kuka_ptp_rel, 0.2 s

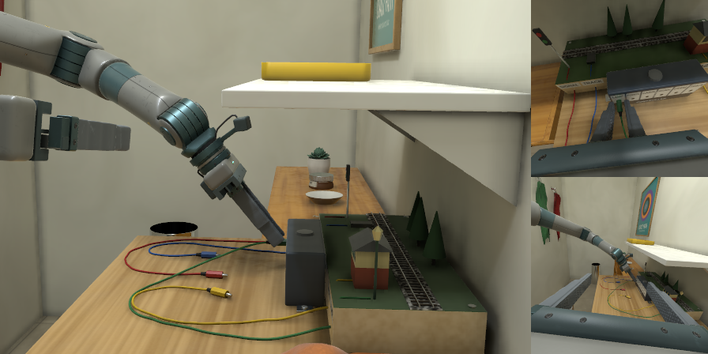R joints 5 26 17 130 -81 79 -35, 477 -187 1068, 35 93 -15, 93 -36 -5, 128. L joints 73 40 -97 92 -140 47 61, 777 220 837, 62 -13 -77, -21 -98 0, 23. Torso joints 737. Camera 586 -821 1135, 16 97 -18, 99 -16 1

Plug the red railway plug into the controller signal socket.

L: PTP_REL {A1 -0.01, A2 0.05, A3 0.02, A4 0.14, A5 -0.04, A6 0.09, A7 0.06}
